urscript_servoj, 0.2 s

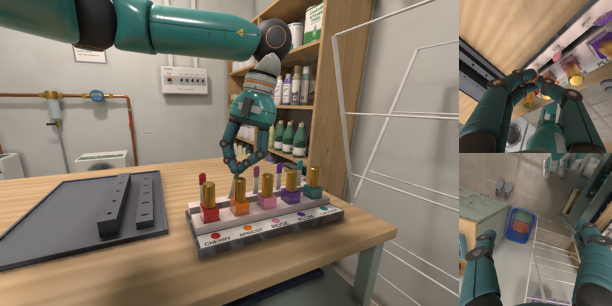R joints 156 -13 116 111 50 98 27, 329 -270 377, 0 0 -100, 0 100 0, 126, tips 0 -75 146, 12 74 147, -12 74 147. L joints 84 69 -74 93 -85 98 -29, 455 325 115, -17 16 -97, 30 -93 -21, 0, tips 0 6 144, 12 -8 146, -12 -3 146. Torso joints 483. Base. Head 45 14. Camera 174 66 239, 68 69 -25, 71 -70 0
servoj([2.7171, -0.2352, 2.0282, 1.9443, 0.8679, 1.7141, 0.4649]) # right
rq_move(0) # right
set_thumb([0.000, -0.075, 0.146]) # right
set_index([0.012, 0.074, 0.147]) # right
set_middle([-0.012, 0.074, 0.147]) # right
servoj([1.4732, 1.1980, -1.2864, 1.6193, -1.4895, 1.7159, -0.5061]) # left
rq_move(255) # left
set_thumb([0.000, 0.006, 0.144]) # left
set_index([0.012, -0.008, 0.146]) # left
set_middle([-0.012, -0.003, 0.146]) # left
set_torso([0.483])
set_base([0.000, 0.000, 0.0000])
set_head([0.7918, 0.2497])

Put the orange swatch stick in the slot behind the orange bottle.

servoj([2.7157, -0.2340, 2.0287, 1.9429, 0.8685, 1.7136, 0.4653]) # right
servoj([1.4529, 1.2437, -1.2697, 1.6843, -1.5011, 1.6628, -0.4866]) # left
set_thumb([0.000, 0.001, 0.142]) # left
set_index([0.012, -0.003, 0.144]) # left
set_middle([-0.012, 0.000, 0.144]) # left
set_base([0.000, 0.000, 0.0003])
set_head([0.7896, 0.2503])
